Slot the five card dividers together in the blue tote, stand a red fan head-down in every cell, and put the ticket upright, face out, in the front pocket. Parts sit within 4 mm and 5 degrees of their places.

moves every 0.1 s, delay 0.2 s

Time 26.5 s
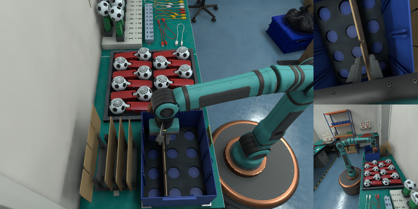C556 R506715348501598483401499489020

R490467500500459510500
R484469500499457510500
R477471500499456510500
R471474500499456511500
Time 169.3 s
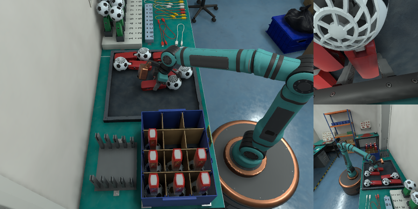C556 R495746447464593498504500400059

hold
hold
R497499499501500494500
R492500499501500487500
R486502498501500476500
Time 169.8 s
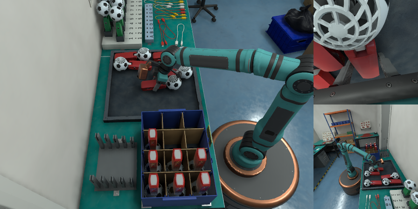C556 R494746447467594499504500400059

R484502499501500469500
R484502499501500464500
R485501499501500463500
R485501498501500463500
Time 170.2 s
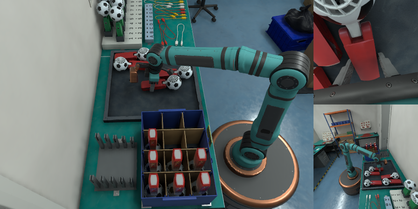C556 R489747446504600500504500400059

R486500498501500465500
R486500499501500470500
R489499499501500477500
R493498499500500487500
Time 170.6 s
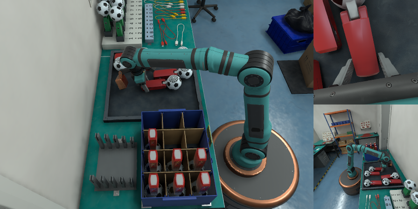C556 R484748446539592502504500400059

R498498498500500494500
hold
R501499499
hold
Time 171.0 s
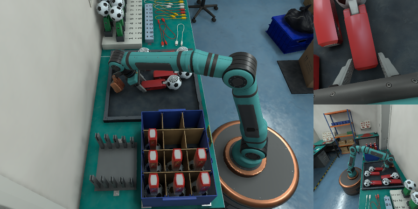C556 R482748446550587502504500400059

hold
hold
R501498499500500500460
R501498499500500500460
R501498499500500500460
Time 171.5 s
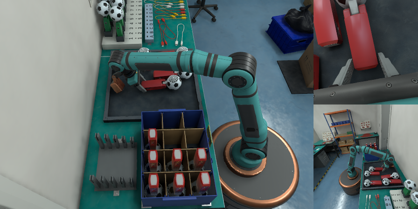C556 R482748446550587502504500400059

R501499499500500500490
R501499499500500500490
R501499499500500500490
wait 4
R496482497501499502500
R493464493502499505500
R496443481502498508500
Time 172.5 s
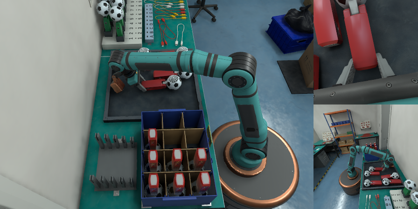C556 R481746446549587503505500400048

R504435469502498510500
R512431460502497512500
R515432456502498515500
R517434454501498517500
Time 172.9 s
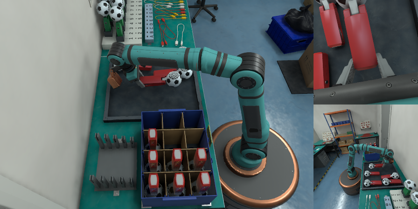C556 R481727437539592506507503400048

R517436452500498519500
R518437451500498521500
R519438450499499523500
R520438450499499526500
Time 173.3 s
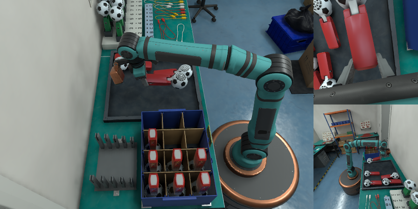C556 R487704421516598507509506401048

R520439449499499527500
R520440447498499529500
R520441445498499531500
R521444442497499533500
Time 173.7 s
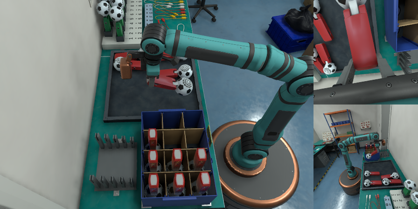C556 R495680400479598506507507401048

R523447439497499535500
R524454435496499536500
R526462433495499537500
R526475435495499535500
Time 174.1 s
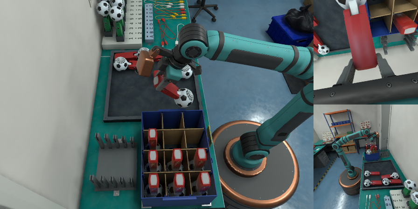C556 R502664382445584503505507400048

R526487438495499532500
R523497443496499529500
R521504448496500527500
R517506459496499522500
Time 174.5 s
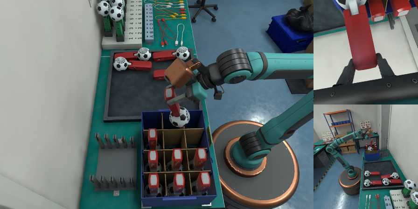C556 R511658360417555499503503400048

R511505475497499513500
R504502489499499505500
hold
hold
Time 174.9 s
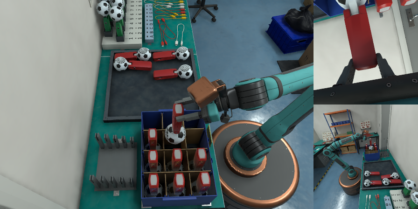C556 R515659350407538496504500400048

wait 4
R501500501
hold
hold
hold
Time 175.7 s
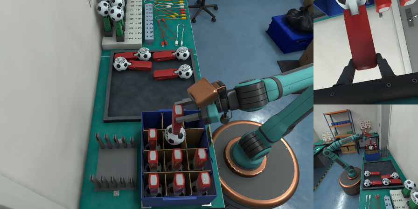C556 R515660350407538497504500400048

R502509500
R502520500501499501500
R502538500
R502549499
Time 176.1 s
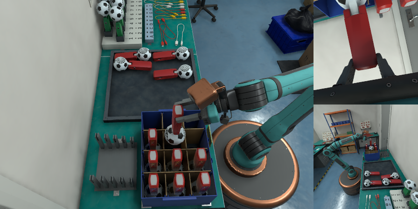C556 R515664350407537496504501400048

R501560499
R501563499
R501562500
R502556500
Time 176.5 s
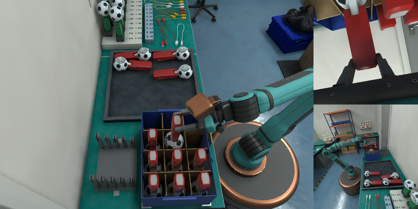C556 R515685349407537496505501400048

R502544500
R501531500
R501516500
hold
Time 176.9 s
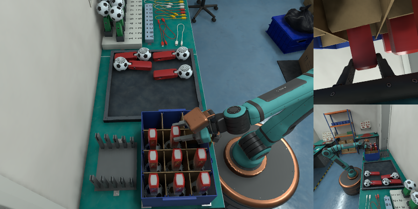C556 R515699350407537496505501400048

hold
hold
R500499500500500500500
hold
hold
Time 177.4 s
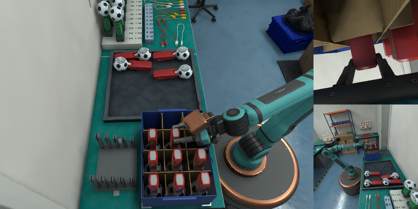C556 R515701350407537496505500400048

hold
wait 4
R501499500500500500514
hold
hold
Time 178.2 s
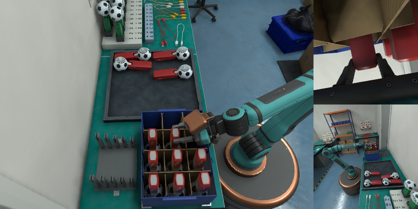C556 R515701350407537496505500400050

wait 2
R500488500499500501500
R499471501495500502500
R497459508493499502500
R496458518492499502492
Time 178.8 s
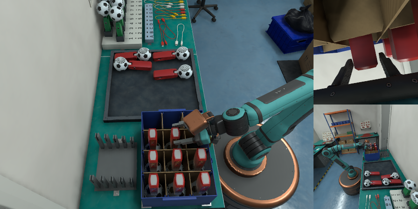C556 R515699350407537495505500400062

R494469533493500501500
R492482549495503499500
R491495561498505498500
R491505568500506496500
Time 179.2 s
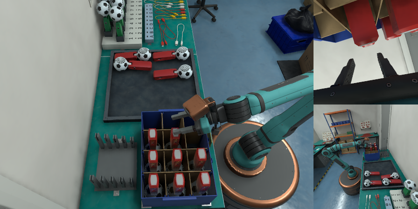C556 R513686359407535492505490401054

R492513570501506495500
R492518571501505494500
R492521571502504493500
R492524571503503492500
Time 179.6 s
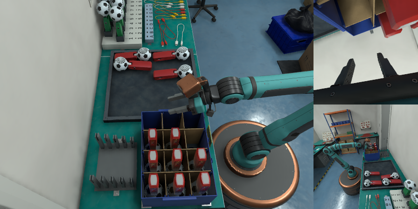C556 R510688380408539497499489401054

R493526572503502491500
R493530573503501489500
R493531575502500488500
R493533576503499488500
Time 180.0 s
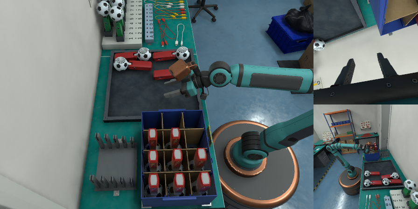C556 R507696405412547500495492400054

R493534577503498488500
R494535577503497487500
R494534576502497487500
R495535576502497488500
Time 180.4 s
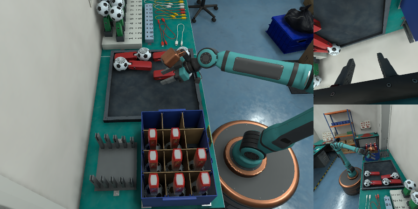C556 R503709435420561500497496400054

R495534575502497489500
R494534575502497489500
R494533573502497490500
R495530565502498492500
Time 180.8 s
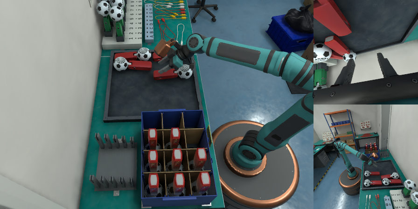C556 R501719458428570498501498400054

R496525555502498494500
R498516535
hold
R501500503
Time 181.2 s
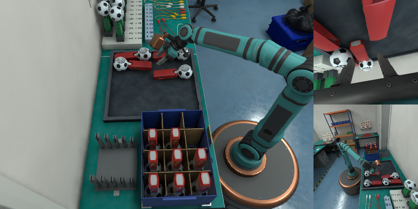C556 R499730481435576497504500400054

hold
hold
hold
hold
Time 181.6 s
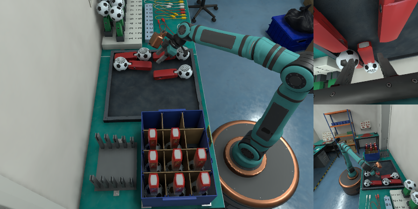C556 R498731483436576498504501400054

hold
hold
R500498498
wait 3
R495507500500500499500
R487518501
R477532501
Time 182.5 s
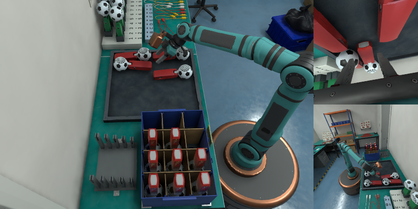C556 R498731483436577498504501400054

R472539500
R474536499
R480527499
R489515499500500501500
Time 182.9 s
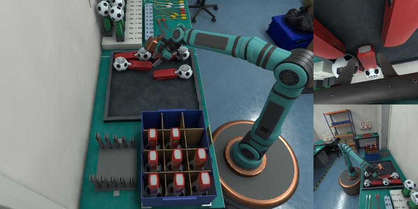C556 R489744483437577498504500400054

R495506498
hold
hold
hold
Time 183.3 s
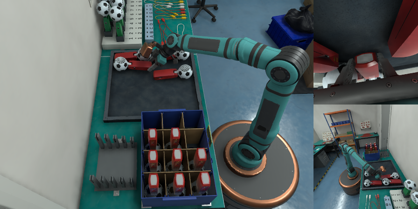C556 R486748483436577498504500400054

R501498500500500500460
R501498500500500500460
R501498499500500500490
R501498499500500500490
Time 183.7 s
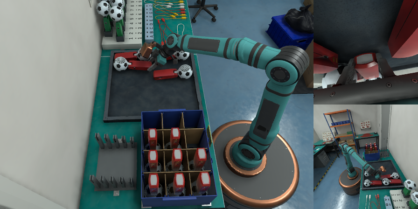C556 R486748483436577497504500400048

R501498499500500500490
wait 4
R508482497502500500500
R515465494504500500500
R521447489509495501500
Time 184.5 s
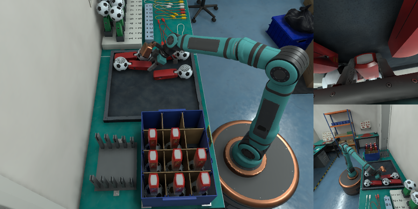C556 R487746483437577498504501400048

R522439483514490501500
R522437477519483501500
R523437469523479500500
R525438462527475500500
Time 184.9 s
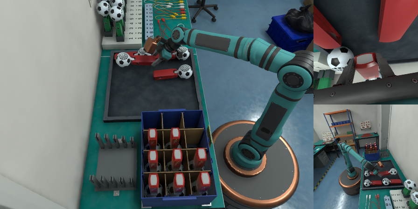C556 R494725477436577503518519403048

R525440456529473500500
R526441452530471500500
R526443449531471499500
R526445445531470499500
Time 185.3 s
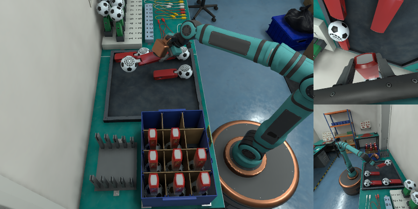C556 R502707464435575508544546423048

R526446441531470500500
R526449438531470500500
R527452436530470500500
R526455434530469500500
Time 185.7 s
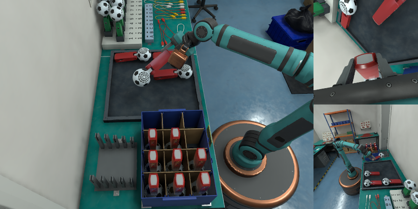C556 R512686442431571513567569473048

R526458432530469500500
R525461430530469501500
R524465429530470501500
R522470431528471501500
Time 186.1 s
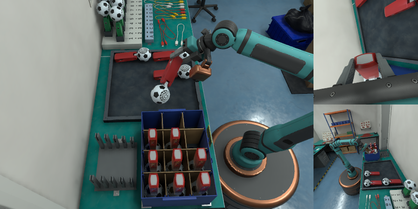C556 R521674421427567513568570520048

R519474434526473501500
R516479438524475502500
R514483442523477502500
R512486445521479502500
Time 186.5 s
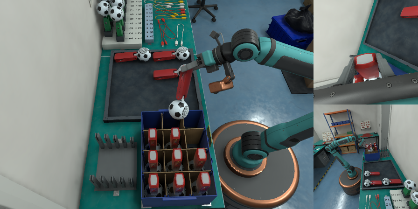C556 R528664397422562510553556563048

R511489446521479502500
R510492445520479502500
R510494445521479502500
R509495444521479502500
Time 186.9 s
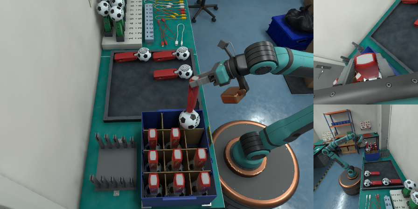C556 R533660378418558506532536587048

R509497443522478502500
R508500446520479502500
R507502452518482502500
R504502465512487502500
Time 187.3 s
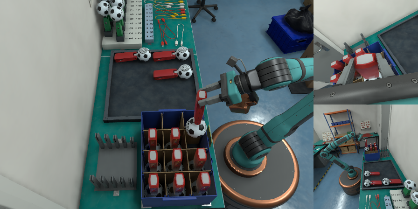C556 R537658357416554500505508600048

hold
R501500492502497500500
hold
hold
